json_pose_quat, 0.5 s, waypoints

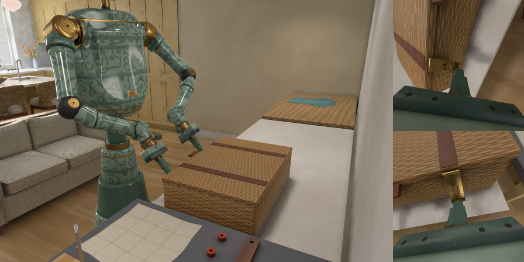R 416 -99 892, 66 4 -75, 7 -100 1, 0. L 398 182 893, 66 6 -75, -74 -5 -67, 0. Base. Camera 1113 -931 1405, -53 80 -30, 84 55 -1
{"right": {"position": [0.416, -0.099, 0.892], "rotation": [0.010, -0.935, -0.034, -0.353], "gripper": 0.000}, "left": {"position": [0.398, 0.182, 0.893], "rotation": [0.265, -0.685, 0.635, -0.240], "gripper": 0.000}, "base": [0.000, 0.000, 0.000]}

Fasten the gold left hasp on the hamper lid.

{"right": {"position": [0.424, -0.098, 0.882], "rotation": [0.013, -0.913, -0.033, -0.407]}, "left": {"position": [0.405, 0.183, 0.884], "rotation": [0.305, -0.669, 0.620, -0.276]}}
